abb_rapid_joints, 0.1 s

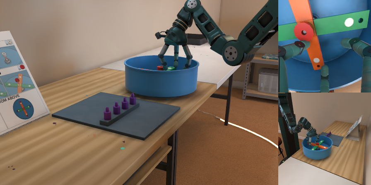R joints -24 32 99 40 -110 130, 466 244 99, 0 0 -100, 9 -100 0, 73, tips 0 -42 152, 40 23 153, -40 23 152. Torso joints 624. Base. Camera -633 684 370, 92 -24 -31, -25 -97 1
MoveAbsJ [-24.0,31.7,98.9,40.3,-110.2,130.0], vmax, fine, tool0;
g_MoveTo 72.7;
Set_thumb [0.0,-42.0,152.3];
Set_index [39.7,22.9,152.8];
Set_middle [-40.0,23.1,152.3];
Set_torso [624.1];
Set_base [0.0,0.0,0.0];

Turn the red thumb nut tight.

MoveAbsJ [-25.5,32.3,97.3,39.5,-108.8,130.3], vmax, fine, tool0;
g_MoveTo 79.7;
Set_thumb [0.0,-52.7,152.8];
Set_index [39.7,23.6,152.8];
Set_middle [-40.2,22.7,152.4];
